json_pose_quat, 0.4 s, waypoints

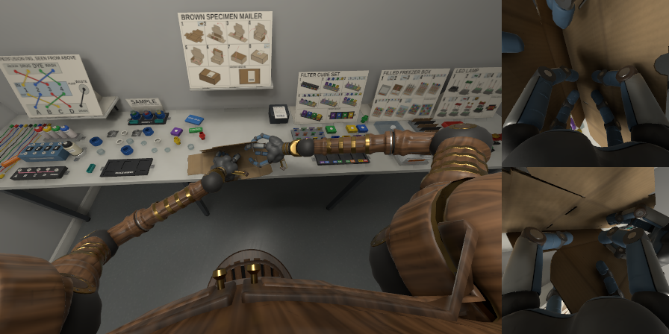R 664 -100 83, 45 76 -47, -21 60 77, 72, tips 0 -46 179, 46 0 179, 0 46 178, -46 1 179. L 651 23 35, 77 -24 -59, -61 -54 -58, 42, tips 0 31 178, 31 0 179, 0 -31 179, -31 0 179. Base. Head -8 56. Camera 103 -12 760, 56 -8 -83, -14 -99 0
{"right": {"position": [0.664, -0.100, 0.083], "rotation": [0.253, 0.012, 0.858, 0.446], "gripper": 0.072, "thumb": [0.000, -0.046, 0.179], "index": [0.046, 0.000, 0.179], "middle": [0.000, 0.046, 0.178], "ring": [-0.046, 0.001, 0.179]}, "left": {"position": [0.651, 0.023, 0.035], "rotation": [0.112, -0.757, 0.469, -0.441], "gripper": 0.042, "thumb": [0.000, 0.031, 0.178], "index": [0.031, 0.000, 0.179], "middle": [0.000, -0.031, 0.179], "ring": [-0.031, 0.000, 0.179]}, "base": [0.000, 0.000, 0.000], "head": [-0.138, 0.969]}

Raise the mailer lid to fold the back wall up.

{"right": {"position": [0.689, -0.100, 0.105], "rotation": [0.140, 0.069, 0.833, 0.531], "thumb": [0.000, -0.047, 0.179], "index": [0.047, 0.000, 0.178], "middle": [0.000, 0.046, 0.179], "ring": [-0.041, 0.000, 0.178]}, "left": {"position": [0.651, 0.023, 0.023], "rotation": [0.108, -0.759, 0.466, -0.441], "gripper": 0.058, "thumb": [0.000, 0.046, 0.183], "middle": [0.000, -0.032, 0.179], "ring": [-0.057, 0.010, 0.184]}}
